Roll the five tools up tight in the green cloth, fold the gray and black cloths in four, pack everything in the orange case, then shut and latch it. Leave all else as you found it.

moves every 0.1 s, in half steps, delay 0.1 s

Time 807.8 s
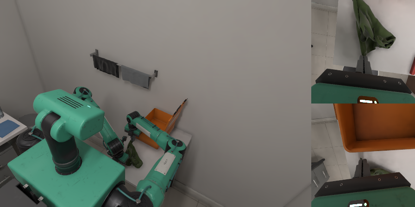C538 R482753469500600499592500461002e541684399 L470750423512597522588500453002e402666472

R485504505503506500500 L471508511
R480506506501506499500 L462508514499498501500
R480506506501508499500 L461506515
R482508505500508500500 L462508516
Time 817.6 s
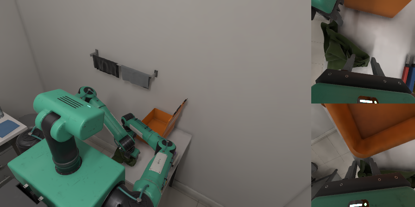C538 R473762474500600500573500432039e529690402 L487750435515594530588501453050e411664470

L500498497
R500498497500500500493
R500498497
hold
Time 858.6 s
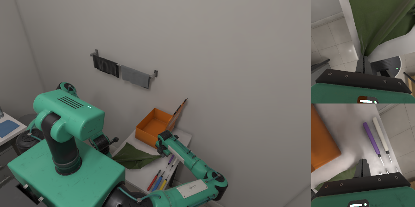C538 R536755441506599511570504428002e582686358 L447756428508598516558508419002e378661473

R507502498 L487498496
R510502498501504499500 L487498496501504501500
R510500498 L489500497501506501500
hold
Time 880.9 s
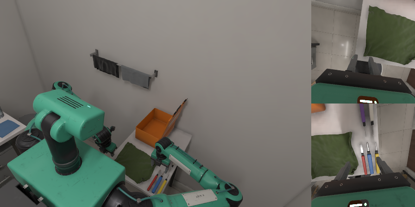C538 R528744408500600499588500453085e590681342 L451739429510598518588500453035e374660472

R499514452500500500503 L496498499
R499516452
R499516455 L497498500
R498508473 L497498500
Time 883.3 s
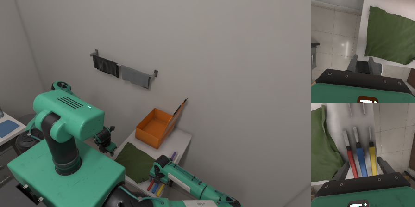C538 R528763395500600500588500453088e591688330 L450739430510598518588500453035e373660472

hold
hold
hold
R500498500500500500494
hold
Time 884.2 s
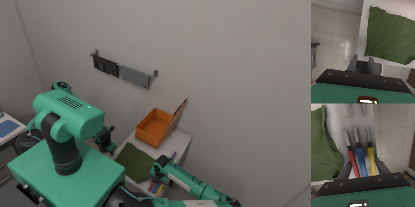C538 R528763395500600500588500453072e591688331 L450739430510598518588500453035e373660472

R499498499
hold
R499498499500500500494
hold
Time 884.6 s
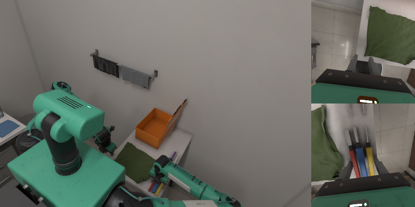C538 R528763395500600500588500453060e591688330 L450739430510598518588500453035e373660472

R499498499501500499496
hold
R499498499500500500494
hold
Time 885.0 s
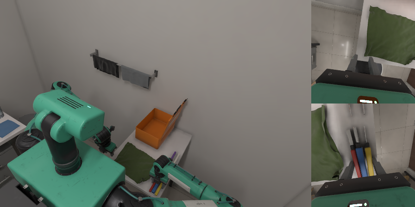C538 R528763395501600500588499453050e591688330 L450739430510598518588500453035e373660472

hold
hold
R499500499500500500494
hold
R499500499500500500494
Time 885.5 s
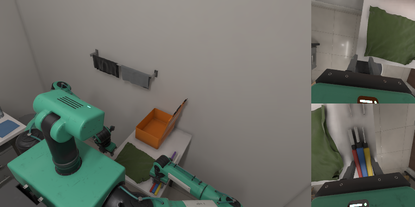C538 R528763395500600500588500453047e591688330 L450739430510598518588500453035e373660472

hold
R499500499500500500494
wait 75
R497484500
R494468503
R494462506501502501500
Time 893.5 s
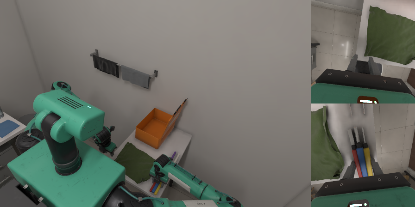C538 R528760395500600500588500453047e591687330 L450739430510598518588500453035e373660472

R492464506
R479470516500500500500
R467476529
R460480533
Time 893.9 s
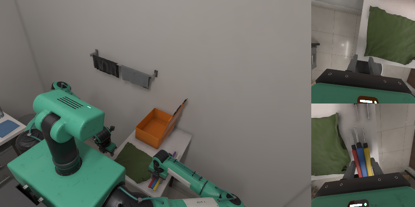C538 R524754398500600500588500453047e591685333 L450739430510598518588500453035e373660472

R458484535
R453490538e476504566
R447496544500502500500
R444500546500504500500
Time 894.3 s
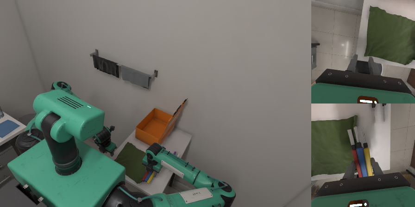C538 R515751407500600500588500452047e587687347 L450739430510598518588500453035e373660472

R442502547501504501500
R443502545
R449502542500502500500
R464510529500502500500
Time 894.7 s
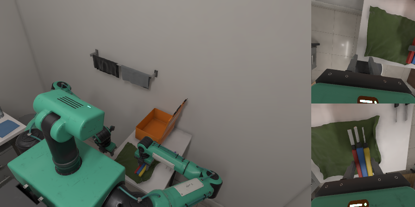C538 R502752417500600500587500450047e579691361 L450739430510598518588500453035e373660472

R481518515
R489520506
R490520504e490506510
R492520506
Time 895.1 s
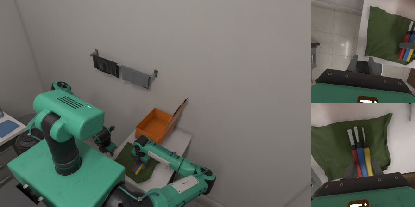C538 R498756421500600500586500450047e573694367 L450739430510598518588500453035e373660472

R490518507
R494512503
hold
hold
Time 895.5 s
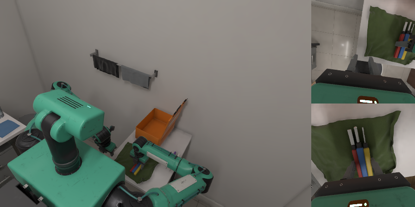C538 R496760422500600500586500450047e572695369 L450739430510598518588500453035e373660472

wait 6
R499498499
R499500499
R499504499
R500504497501500499500
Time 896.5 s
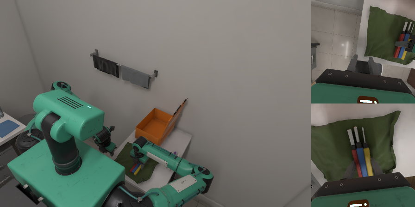C538 R496760422500600500586500450047e571695369 L450739430510598518588500453035e373660472

R500504497
R500504497
R499506499
hold
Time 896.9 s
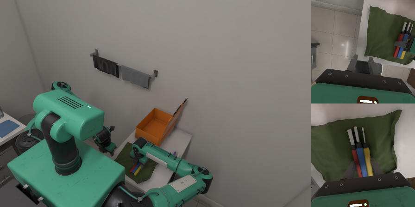C538 R496762422500600500586500450047e571696369 L450739430510598518588500453035e373660472

hold
R500498497
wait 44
R500500497
hold
R501502499
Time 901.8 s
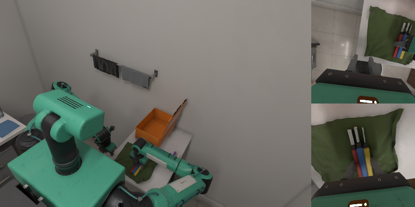C538 R496762422500600500586500450047e571696369 L450739430510598518588500453035e373660472

R500498497
R500498497
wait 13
R500498500500498500500
R500498500500498500510
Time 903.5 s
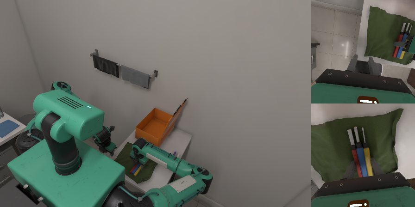C538 R496762422500600500586500450047e571696369 L450739430510598518588500453035e373660472

hold
R499498499500500500509
hold
R500494497
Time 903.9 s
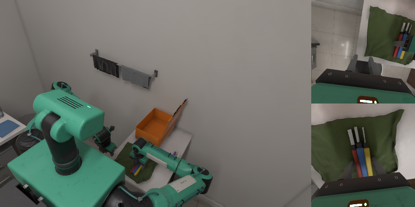C538 R496762422500600500587500451056e571696369 L450739430510598518588500453035e373660472

R500482497
R501470499
R501466499
R504466498500500500503
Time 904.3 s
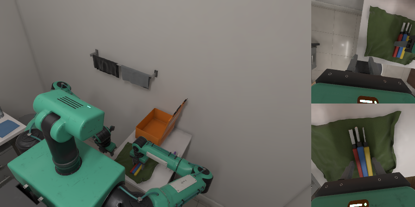C538 R496759422500600500587500451056e571695369 L450739430510598518588500453035e373660472

R528470497503498500500
R556474496506498497500
R568476496507498496500
R568476496507496496500
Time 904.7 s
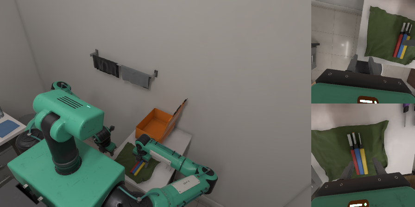C538 R503753422501600502587500451059e576691365 L450739430510598518588500453035e373660472

R568476496506496497500e536468457
R569478497506498497500
R569488508507498496500
R567498520507500496500
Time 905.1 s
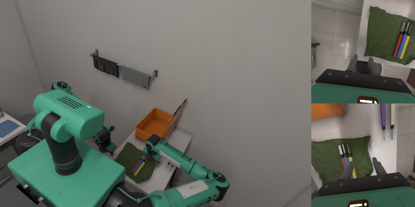C538 R518748422503600507588500453059e584685355 L450739430510598518588500453035e373660472

R568500527507500496500
R568500527507500496500
R567500525507500496500
R567500525507500496500
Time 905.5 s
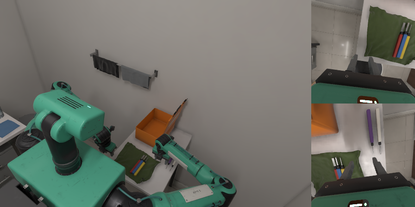C538 R533748427506599512589500454059e587683349 L450739430510598518588500453035e373660472

R567500528508500497500e509490481
R564502525507500496500e507490487
R544506520506500497500
R522508515
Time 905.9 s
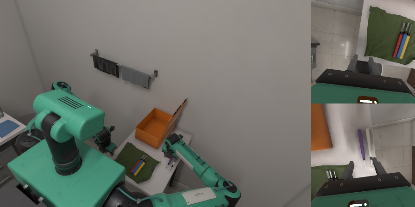C538 R548749433509598517589500454059e589681344 L450739430510598518588500453035e373660472

R510508513501500499500
R510508513
R510510513501500499500
R512508511
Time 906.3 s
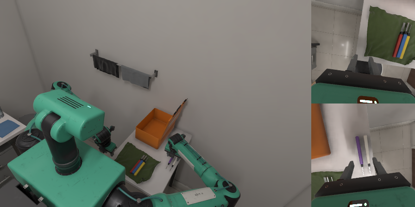C538 R552751437509598519589500454059e589682345 L450739430510598518588500453035e373660472

R507504507501500499500
hold
hold
hold
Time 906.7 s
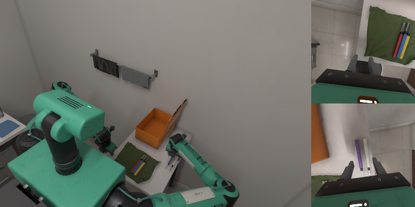C538 R554752439510598519589500454059e589682346 L450739430510598518588500453035e373660472

R500510500
R503520503501502499500
R503524503
R502522504503502500500
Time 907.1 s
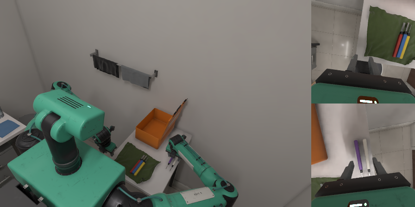C538 R555755439511597520588500453059e588684346 L450739430510598518588500453035e373660472

R502518504
R501512501500500500497
R499510499
R499512499
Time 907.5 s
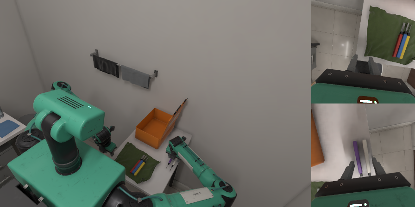C538 R555759440511597520588500453056e587686346 L450739430510598518588500453035e373660472

R500512500
R500510500
R500504500
hold
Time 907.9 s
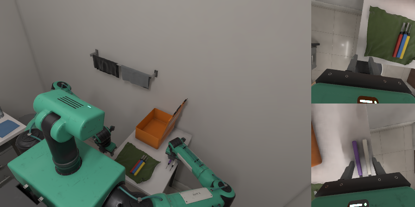C538 R555762440511597520588500453056e587687347 L450739430510598518588500453035e373660472

hold
hold
R499498499500500500494
hold
R499498499500500500496
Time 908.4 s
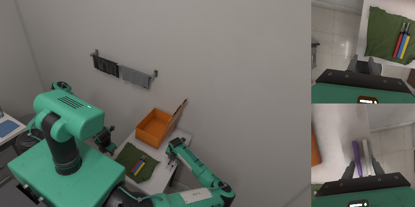C538 R555762440511597520588500453050e587687347 L450739430510598518588500453035e373660472

hold
R499498499500500500494
hold
hold
